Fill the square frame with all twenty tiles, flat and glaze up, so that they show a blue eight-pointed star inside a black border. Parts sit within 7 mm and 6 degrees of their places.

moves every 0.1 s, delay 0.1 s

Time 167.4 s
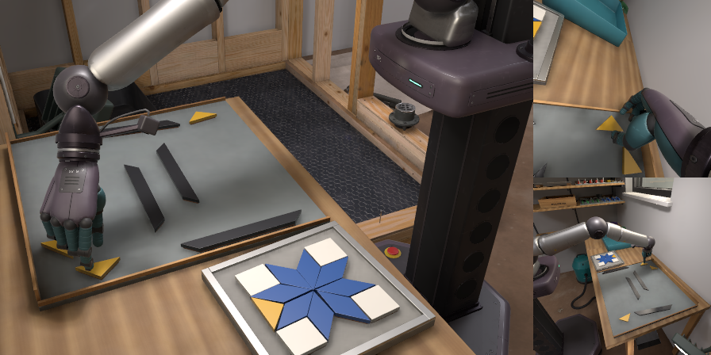C534 R431648416500600500497500400021t515522624i515573626m507543574r490540566l478539559e494558489

hold
R501502501
R501505501
R501510501
R501514501
R501515501
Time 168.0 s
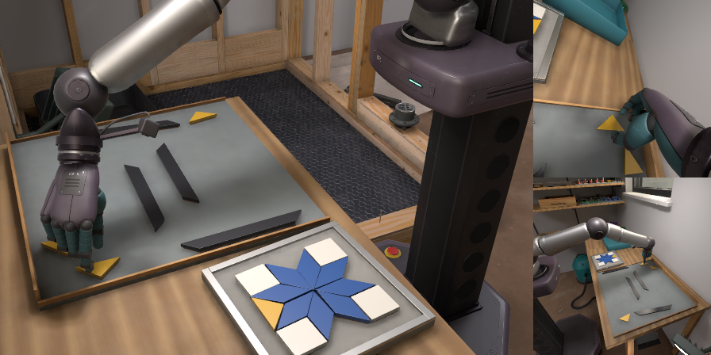C534 R431650416500600500497500400021t515522624i515573626m507543574r490540566l478539559e494560489

R501515501
R500511501
R500508501
hold
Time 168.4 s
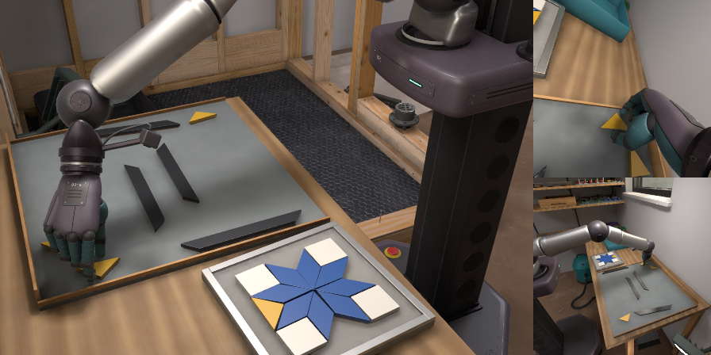C534 R431654416500600500497500400021t515522624i515573626m507543574r490540566l478539559e493563489

hold
hold
Rt500505501i500494500
Rt500509501
Rt500505500i500494500
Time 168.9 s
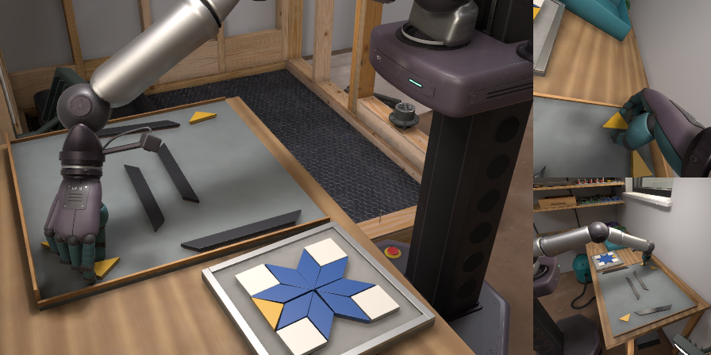C534 R431655416500600500497500400020t515522624i515572626m507543574r490540566l478539559e493564489

Rt500506500i500493500
Rt501504499i501494499m500500499r500501499
Rt501505498i501493498m500500497r500500497l501501498
R501499501t501508498i501491498
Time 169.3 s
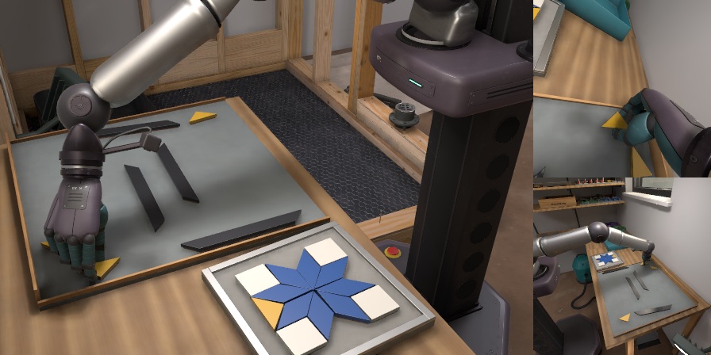C534 R431655416500600500497500400013t515527625i515567626m507543574r490540566l478539559e493564489

R501496501i500493498m500500497r500500497l501500497
R501491501t500507499i500493499m500500497r500501497l500500498
R502483501l500500498
R505477501499499500500m500500498
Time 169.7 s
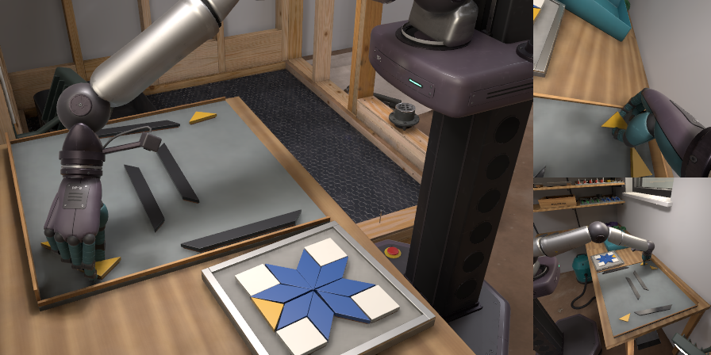C534 R431654416500600500497500400012t515528625i515566626m507543570r490540562l479540556e493562489

R515473502
R527473502498498499500
R543478503497497498500
R557484504496496498500
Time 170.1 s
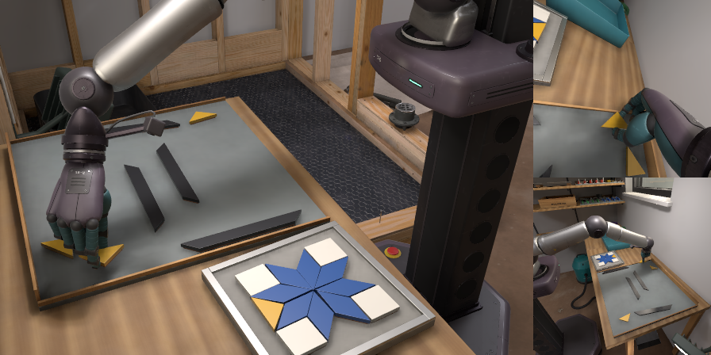C534 R434647416500600499498499400012t515528625i515566626m507543569r490541561l479540555e494555491

R568491504495496498500
R574495505495495498500
R577497505495495497500
R577499505495495497500
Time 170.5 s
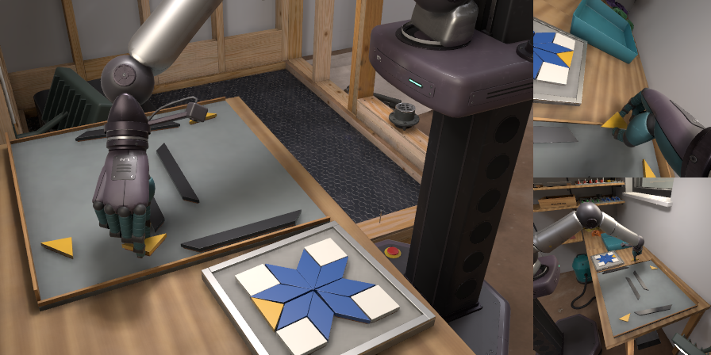C534 R456644417502600494503494400012t515528625i515566626m507543569r490541561l479540555e497539501

R576499504495495497500
R575500504495495497500
R571501504495495497500
R565502504496496497500e498500521
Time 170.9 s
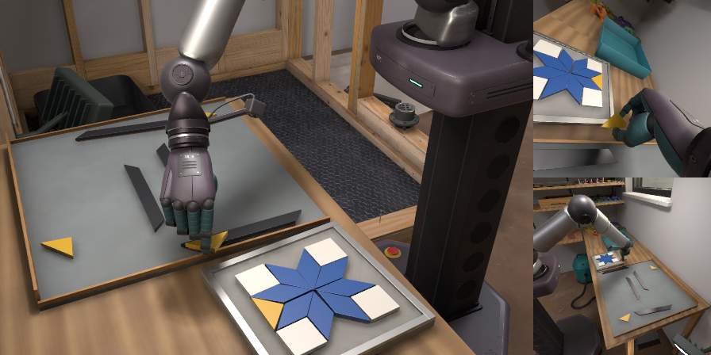C534 R476644418505599489507489401012t515528625i515566626m507543569r490541561l479540555e498535508

R556503504496497498500e497503517
R547504503497497498500e495508514
R536505503e495508511
R526505502498498499500e494511509
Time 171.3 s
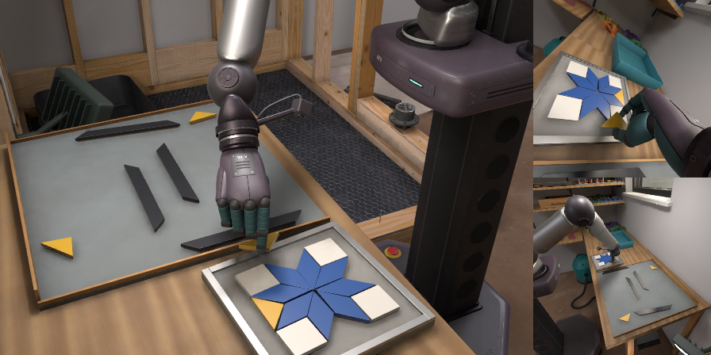C534 R495645419508599485510485402012t515528625i515566626m507543569r490541561l479540555e497536514

R517504502e496508505
R510503501
hold
hold
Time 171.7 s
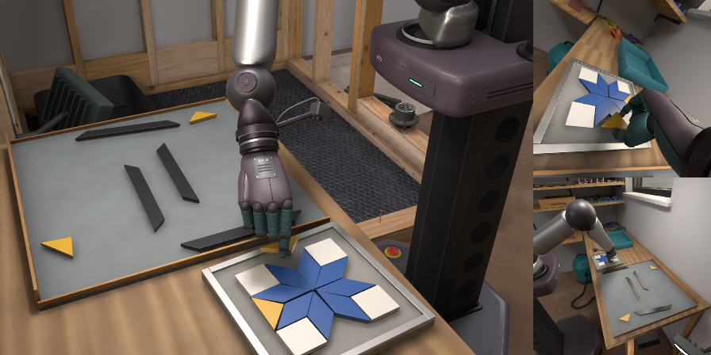C534 R502646420509598484512483402012t515528625i515566626m507543569r490541561l479540555e496538517

hold
hold
R500503502498500498500t499507499i501493498
R500507503496499497500
R499510503
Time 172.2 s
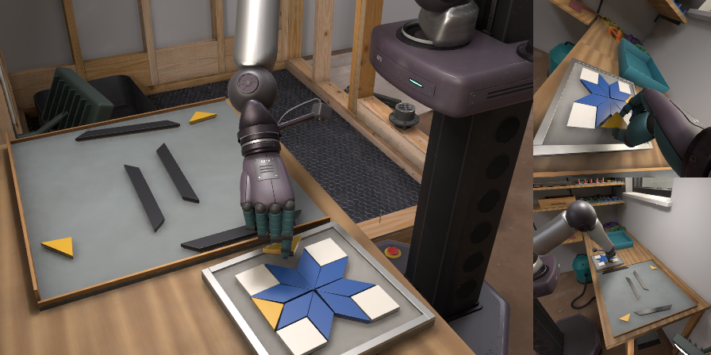C534 R502647419509598484512483402012t515528625i515566626m507543569r490541561l479540555e496539517

R500511502
R501509500
R502507499
R502505499
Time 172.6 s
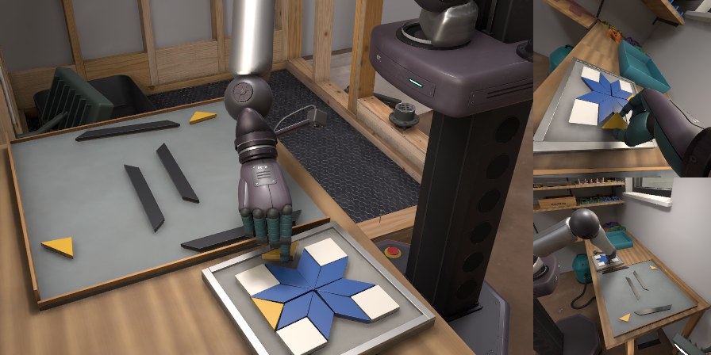C534 R502650420512597481512479403012t513527625i515566626m507543569r490541561l479540555e493546520

R502503499
R502501499
R501500499
hold
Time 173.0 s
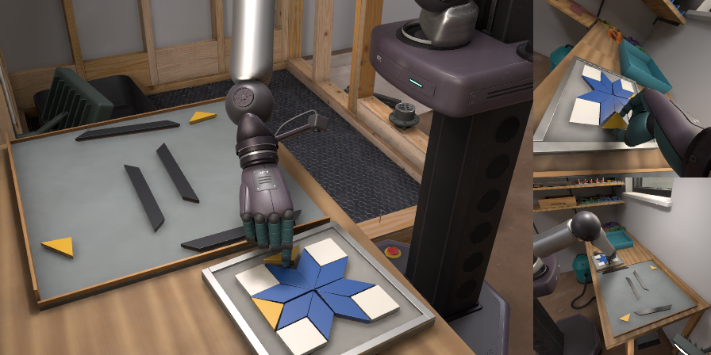C534 R502652419512597481512479403012t513527625i515566626m507543569r490541561l479540555e492546519

hold
hold
R501499500500503500500t502507499
R502499500500505500500
R502499500500505500500
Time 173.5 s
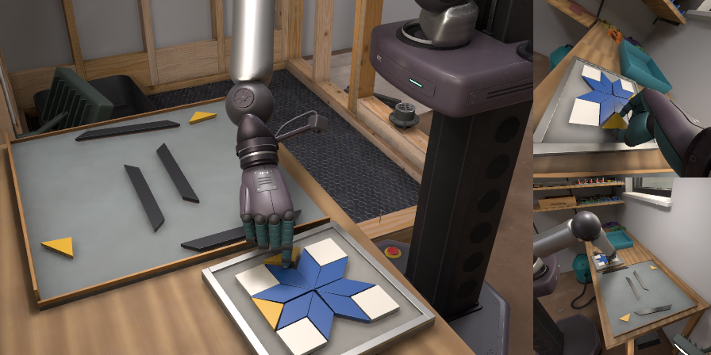C534 R502652419512597481512479403012t514527625i515566626m507543569r490541561l479540555e492547519

hold
hold
hold
hold
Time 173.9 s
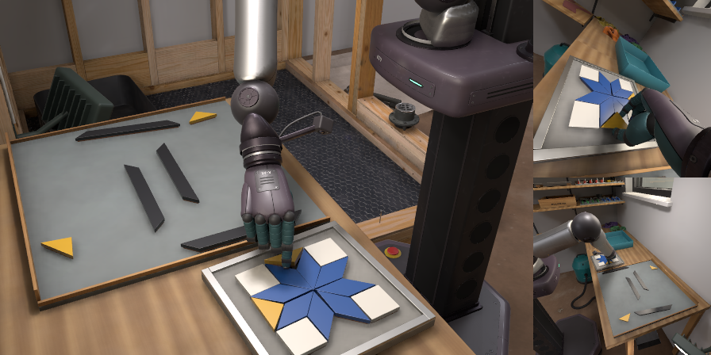C534 R503652419511597480508479402012t515527625i515566626m507543569r490541561l479540555e492547520

hold
hold
hold
R501500500
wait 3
Rt500506498i501496499
Rt500502500i500498500
Rt500499500i500501500
Rt500496500i500503500
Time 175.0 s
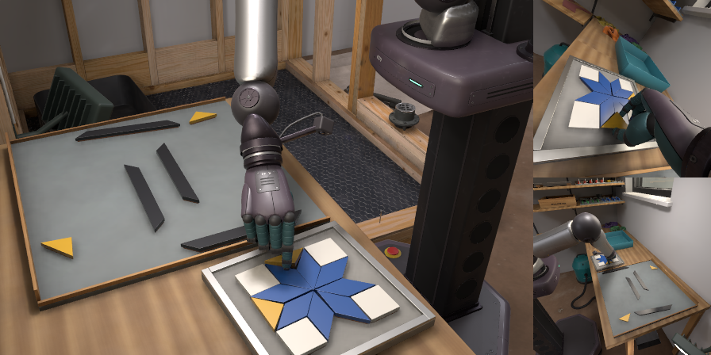C534 R503652419511597480508479402012t514527625i515566626m507543569r490541561l479540555e492548520

Rt500495500i500505500
Rt500492499i500508499m500500502r500500502l500500502
Rt501495499i500505499l500499502
Ri500502500m499500505l500499503
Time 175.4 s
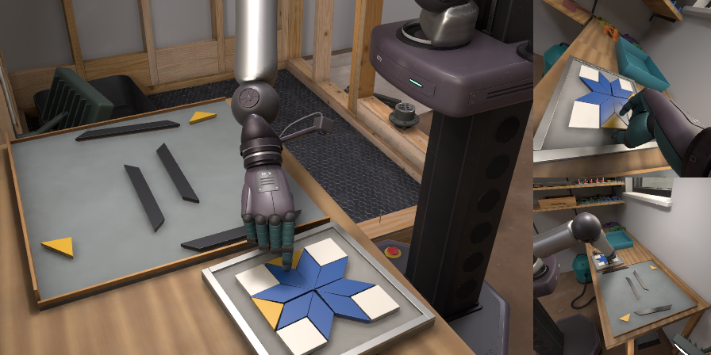C534 R503652419511597480508479402020t514522625i515571626m507543569r490541561l479540556e492548520

Rt501500500r500500502l500500502
R501497501t500501500r500500502
R500493501r500500502l501500501
R500488502500501500500r500500502
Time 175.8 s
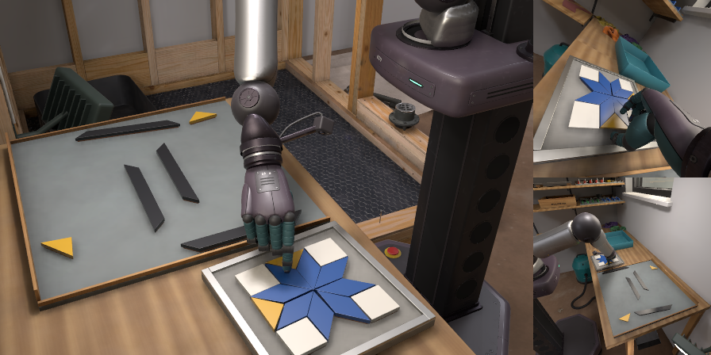C534 R503652419511597480508479402024t515520625i515574626m506543573r490541565l478539559e492547520

R499484505500503500500
R497482514500507500500m500500501
R493482525501513500500
R487485540502521501500
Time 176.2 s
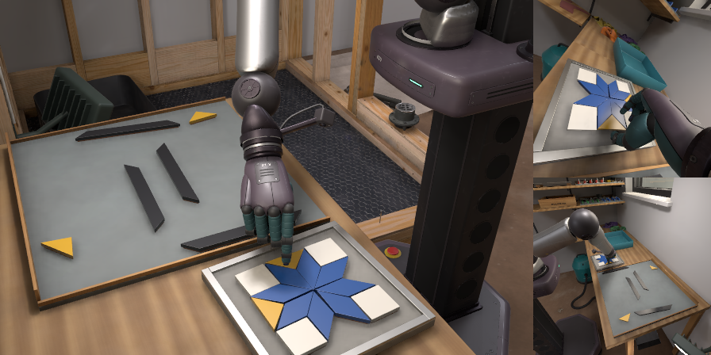C534 R502648420510597480505479402023t515520624i515574626m506543574r490541566l479539559e493544522

R483489552503528501500
R479494562503533501500
R478497567503536500500e517513574
R477498569503537500500e521515571
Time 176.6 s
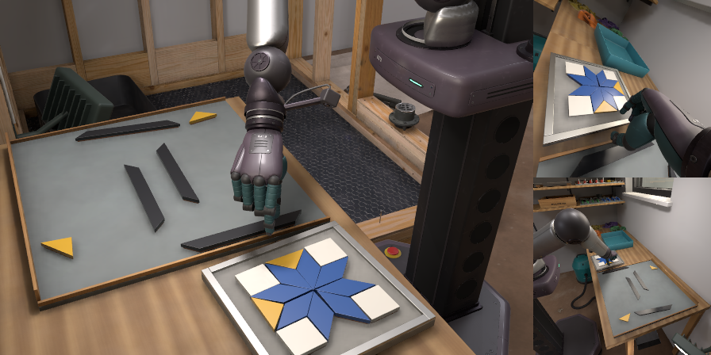C534 R496644436503598481475482405023t515520624i515574626m506543574r490541566l479539559e498543544

R477499569504538500500e524513564
R477499569504538500500e526509555
R476500570504538499500e528505548
R476499569504538499500e528502542
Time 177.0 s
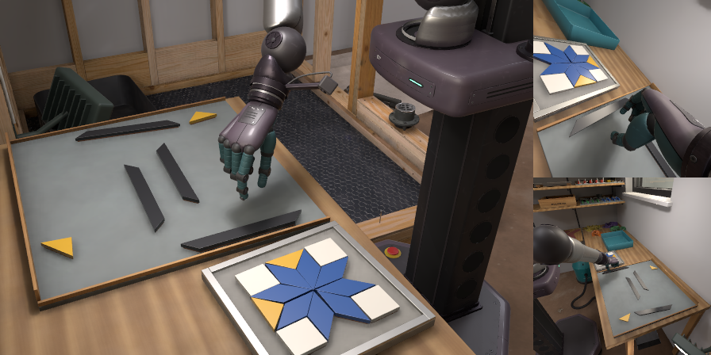C534 R489644455497599484443485419023t515520624i515574626m506543574r490541566l479539559e503546560

R476500570504538498500e528499536
R476499569504537498500e527496530
R476499569504537498500e526493525
R475499569504538498500e523492519
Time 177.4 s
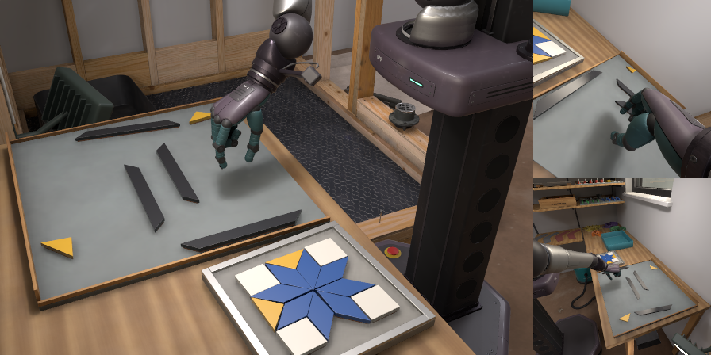C534 R481644477494599489415489448023t515520624i515574626m506543574r490541566l479539559e512547572

R476500569503538497500e522491516
R475500569503538497500e519492513
R475500569502538497500e518491511
R475499569502537497500e516492509
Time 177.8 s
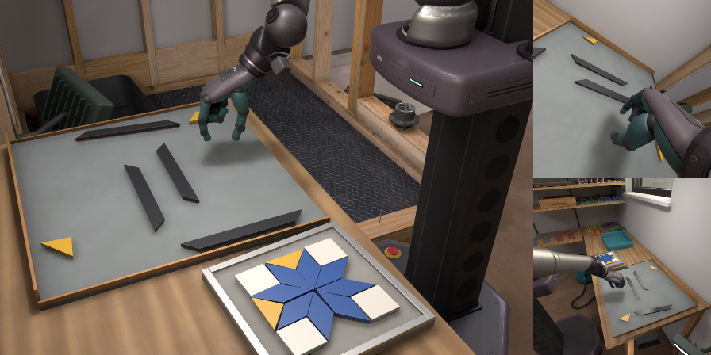C534 R473644498494600495401493486023t515520624i515574626m506543574r490541566l479539559e520544579

R476500568502537496500e513493507
R478501564502535496500e510496506
R480503559501532497500e506500504
R482505550501527497500e503503504
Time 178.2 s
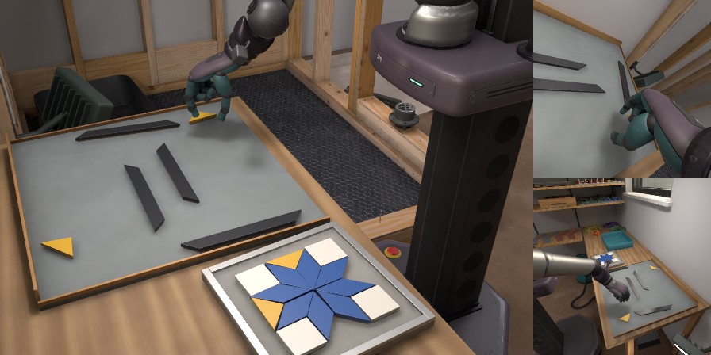C534 R464644522497600499404498530023t515520624i515574626m506543574r490541566l479539559e525542582

R485507542500523498500
R489508532500518498500
R492507523500513499500
R496506515501508499500
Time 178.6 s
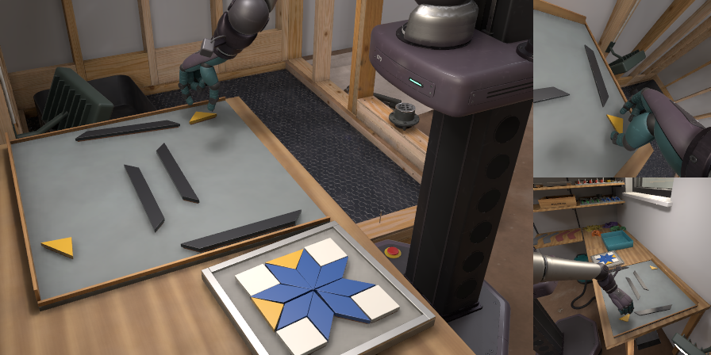C534 R459646534499600499414500550023t515520624i515574626m506543574r490541566l479539559e525544583

R498504508
R499503504500502500500
R500501501
hold
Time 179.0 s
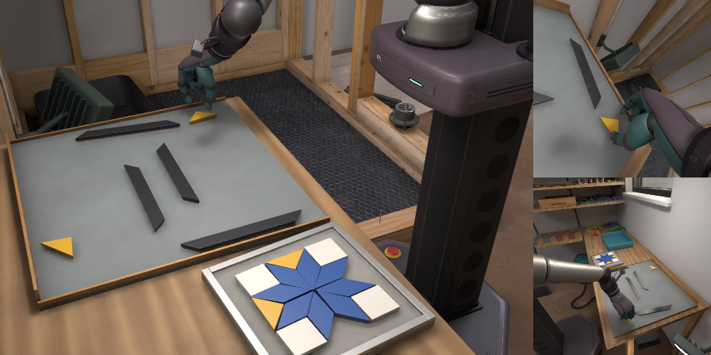C534 R458648538500600500417500556023t515520624i515574626m506543574r490541566l479539559e524545583

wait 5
R501499499
hold
hold
R501502500
R501505500
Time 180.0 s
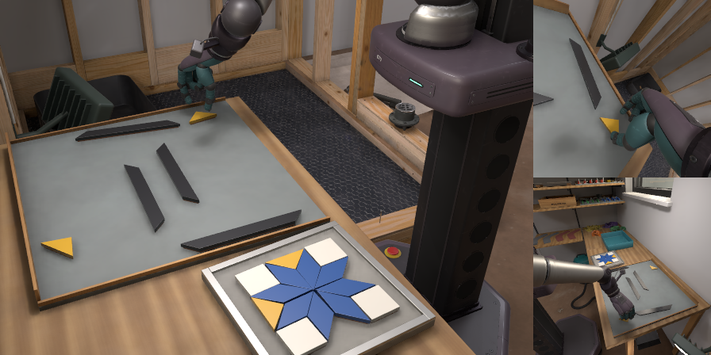C534 R458648538500600500417500556023t515520624i515574626m506543574r490541566l479539559e524545583

R502510500500501500500
R502514500
R501515499e493514501
R501515499e494514502
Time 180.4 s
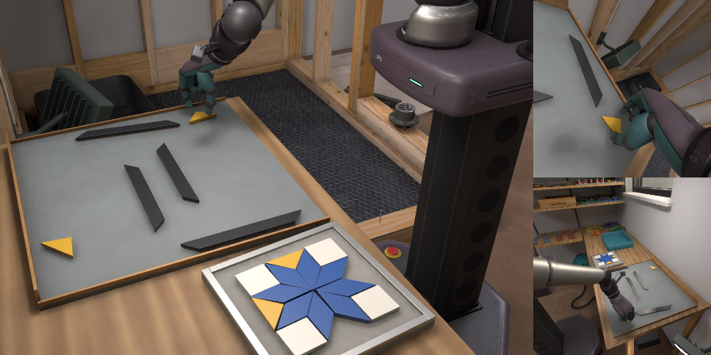C534 R458651538500600500418500557023t515520624i515574626m506543574r490541566l479539559e523546583

R501511499e495512501
R501508500
hold
hold
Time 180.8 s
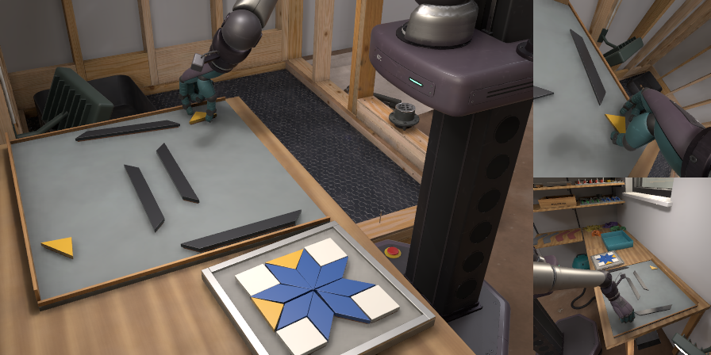C534 R458655538500600499418501557023t515520624i515574626m506543574r490541566l479539559e522550583

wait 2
Rt500511500i500494500
hold
Rt500505500i500493500
Rt500501500i500493500
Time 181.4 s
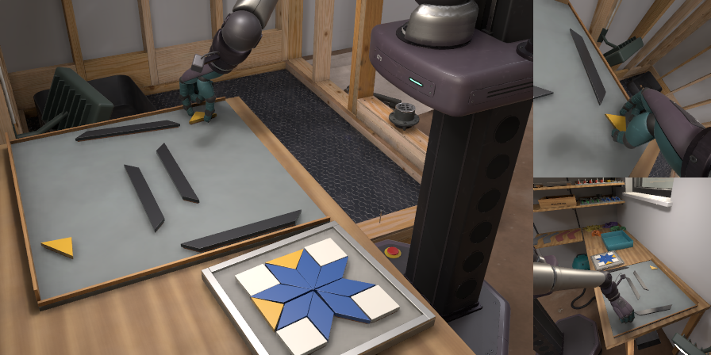C534 R458655538500600500418500557014t515528625i515571626m506543574r490541566l479539559e521551583

Rt500503499i500494499m500501499r500500499
Rt501506498i501494498m500500497r500500497l500501498
R501498500t501509498i501493498l500500497
R501494500t501508499i501494499m500500497r500500497
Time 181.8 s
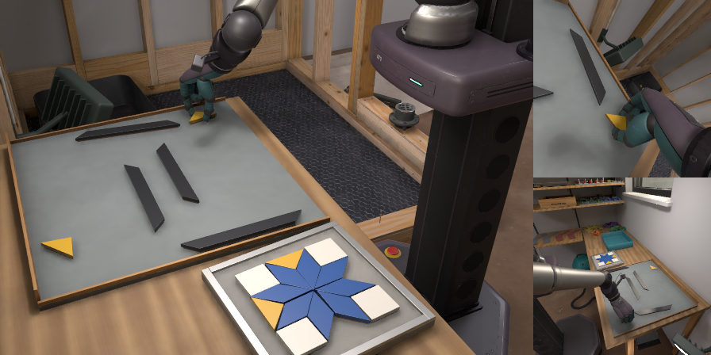C534 R458655538500600500418500557014t515527624i515568626m506544573r490541565l479539559e521551583

R501487499t500506499m500500497r500500497l500500498
R502480498501499500500
R506476492501497500500m500500498r500501498l500501499
R511474482501494501500e507481496
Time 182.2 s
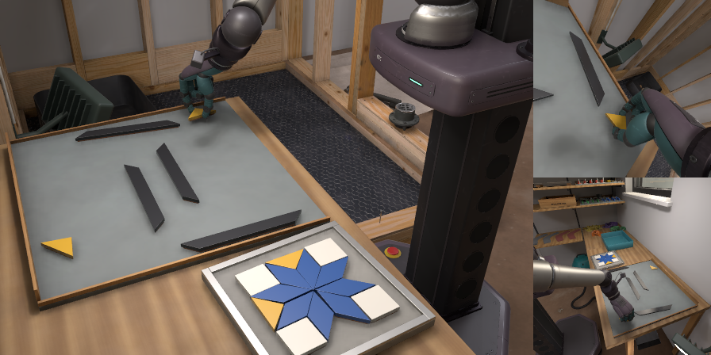C534 R458651538500600500418500557013t515528625i515569626m506543569r490541561l479539556e523546583

R518476468501490501500e503483494
R526481455501485501500e497488491
R532487444502481501500e489492486
R536493437502478502500e481497481
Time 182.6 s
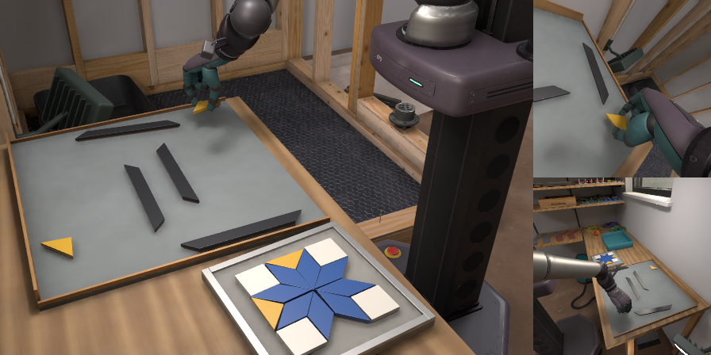C534 R462645530499600501413499549013t515528625i515568626m506543568r490541561l478540555e523543581

R538497434502477502500e475501477
R539499433501477502500e471505475
R540500432501477502500e467508470
R540500432501477502500e464510464
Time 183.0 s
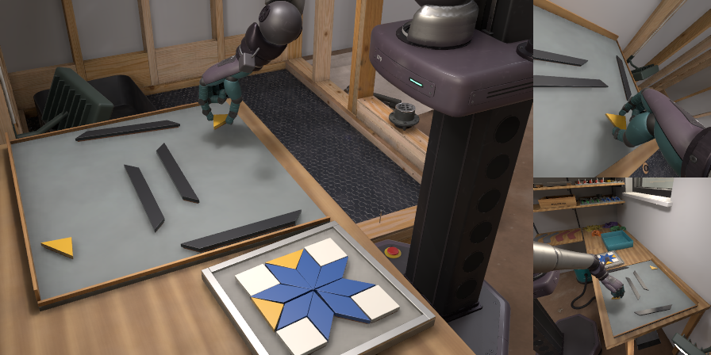C534 R474644510497600503404496527013t515528625i515568626m506543568r490541561l478540555e517542575

R540499432501476502500e464511459
R540499433501476502500e464513454
R540499433501476503500e464514449
R540500433500477503500e465514443
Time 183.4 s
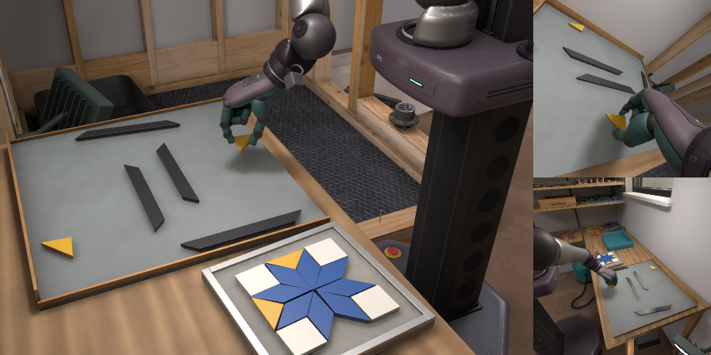C534 R487644487493600503400494499013t515528625i515568626m506543568r490541561l478540555e503546559

R540500433500477503500e467515439
R540499433500477502500e472514436
R540499433500476502500e477514434
R540499433500476502500e482513433
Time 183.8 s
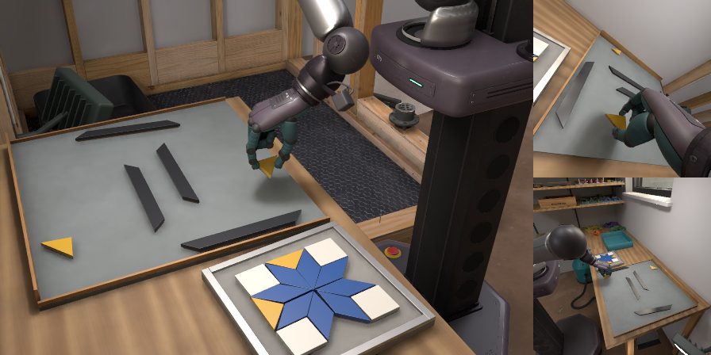C534 R499644466490599501404491474013t515528625i515568626m506543568r490541561l478540555e493551539

R540500433500476503500e486513432
R541500433500477503500e490512431
R540500434499477503500e495511434
R540499435499477502500e500510438
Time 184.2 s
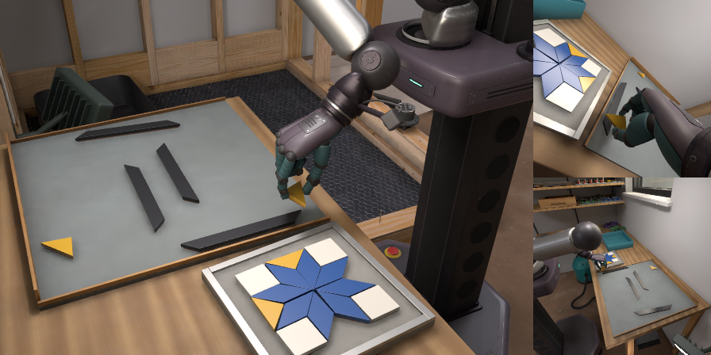C534 R511644444487599499414488451013t515528625i515568626m506543568r490541561l478540555e490555517

R537500438499478502500e504509442
R535501441499479502500e505509448
R531503448499482502500e505509456
R527505456498484501500
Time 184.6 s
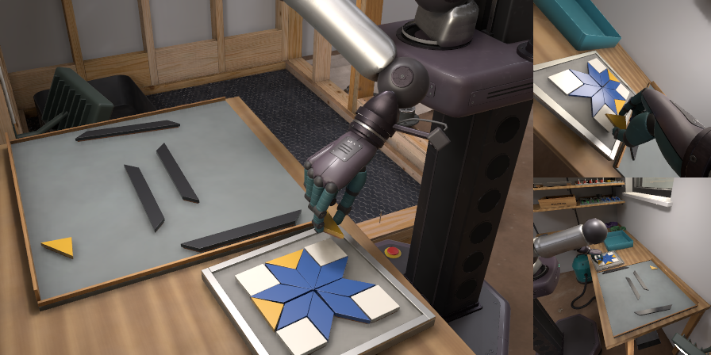C534 R522644427485599496426486434013t515528625i515568626m506543568r490541561l478540555e491557504

R521505466499487501500
R516505475499490501500
R511504483499494501500
R507503490499496500500
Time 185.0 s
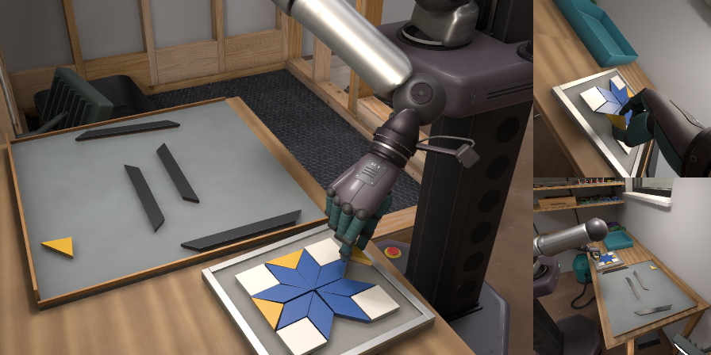C534 R529646414485599493437485424013t515528625i515568626m506543568r490541560l478540555e493559493

R504502495499498500500
hold
hold
hold
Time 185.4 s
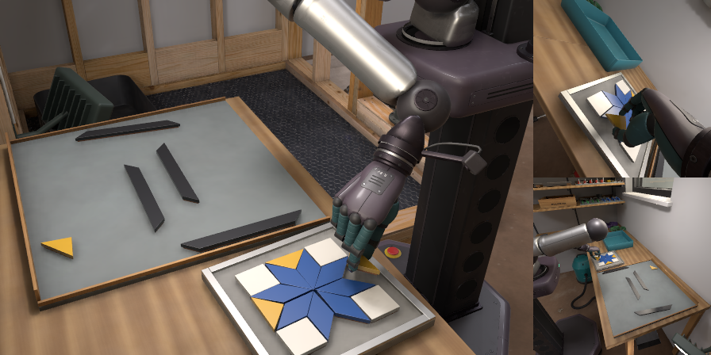C534 R531647412485598491440484422013t515528625i515568626m506543568r490541560l478540555e493560491

hold
hold
R500499502
R500499503
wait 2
R500499502
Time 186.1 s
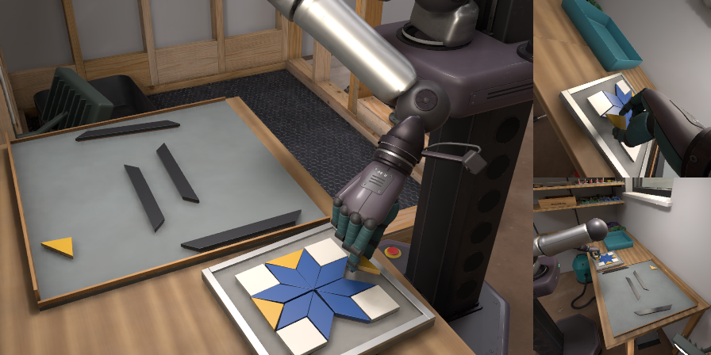C534 R531647412485598491440484422013t515528625i515568626m506543568r490541560l478540555e493560491

Rt501506499
hold
hold
R502503502499501503500
R504506502497502505500
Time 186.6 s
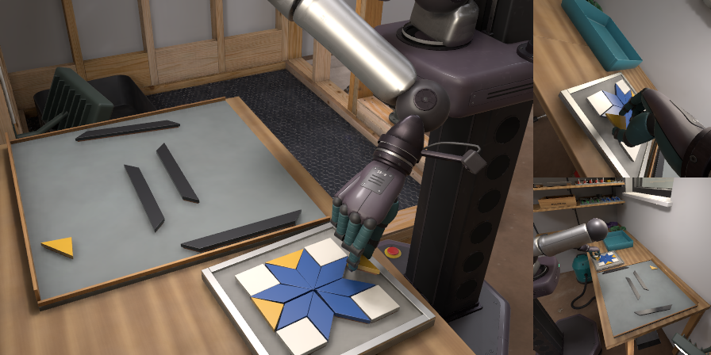C534 R530647412484598491440483422013t515528625i515568626m506543568r490541560l478540555e493560491

R504510502e501515489
R503511501
R501510501
R500508501
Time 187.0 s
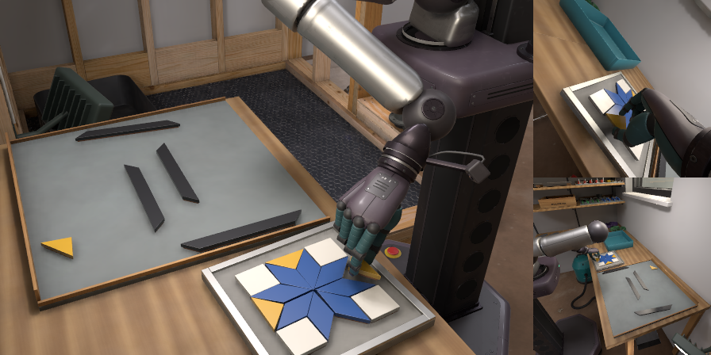C534 R531650412481598489440480423013t515528625i515568626m506543568r490541560l478540555e493563488

R499504500
R498502500
hold
hold
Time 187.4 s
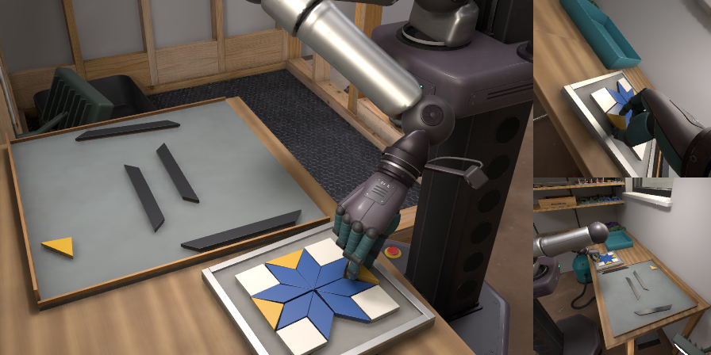C534 R531651412481597489440479423013t515528625i515568626m506543568r490541560l478540555e493565488

R499500501
hold
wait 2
Rt501504499i500495499
Rt500501500i500498500
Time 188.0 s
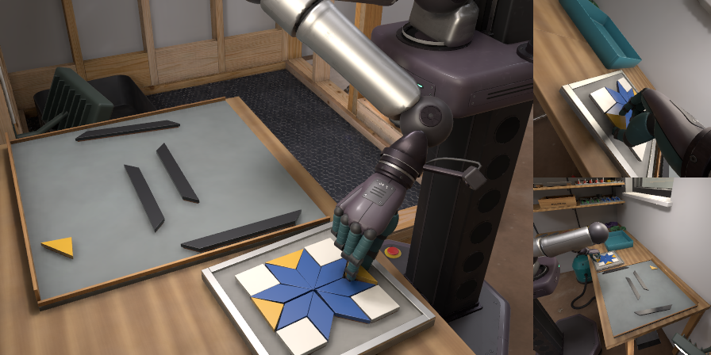C534 R530652412481597489439479423013t515528625i515568626m506543568r490541560l478540555e493565488

Rt500499500i500501500
Rt500497500i501503500
Rt500495500i500505500
Rt500493500i500505500m500500502r500500502l500500502
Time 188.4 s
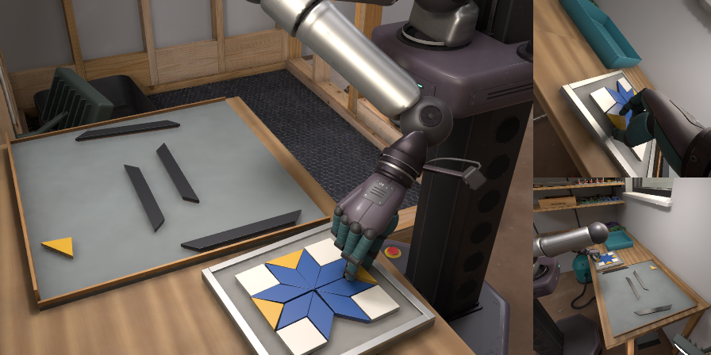C534 R530652412481597489439479423016t516526625i516570626m506543568r490541560l478540555e493565488

Rt500495500i500502500m500500504r500498503l500499503
Ri500500499m500500505r500498503l501499503
Rt500500499r500499503l501499502
Rm500500502l500500502
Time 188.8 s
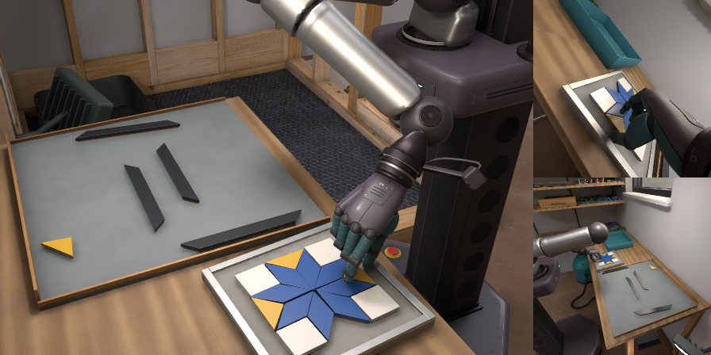C534 R530652412481597489439479423023t515521625i516574626m506543572r490540563l478539558e493565488

R501499501l500500501
R501497501m500500501r500500501
R501493501
R499488501
R496484502
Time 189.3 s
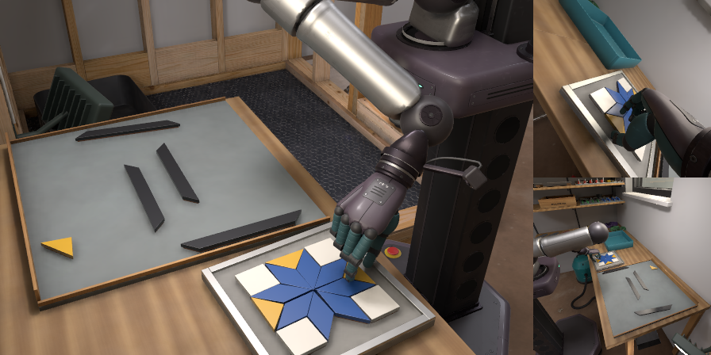C534 R531651412481598489439479423022t515521624i515573625m506543574r490540565l479539559e493564488

R486482503500501500500
R475482505500501499500e495483527
R458485507501502498500e492482540
R445488510501503497500e492483548
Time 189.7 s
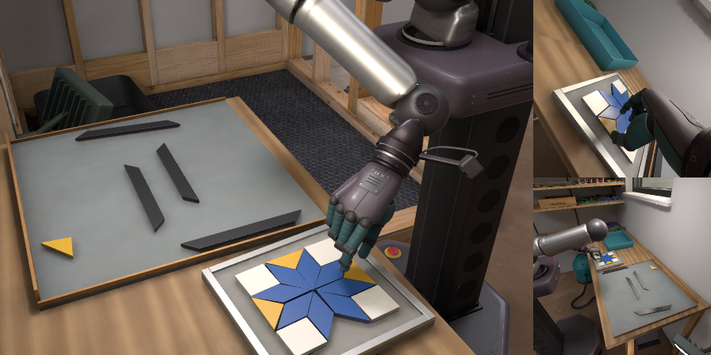C534 R526646412481598489439480423022t515521624i515573625m506543574r490540566l479539559e492558495

R435493512502503497500e494484550
R429496513502503496500e496486550
R427498513502503496500e498489546
R425498513501504496500
